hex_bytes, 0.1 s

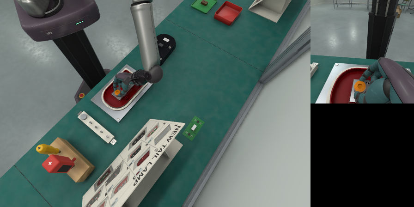R -184 706 357, -44 82 -37, -65 -1 76, 13, tips 14 28 124, 15 66 125, 6 45 63, -10 43 56, -22 41 51. Base. Camera 753, 0 92 39, 100 0 0

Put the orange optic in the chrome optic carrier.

7F57FF8137FA8057FDFFF800800800800800800800800800800800800800800800800800800
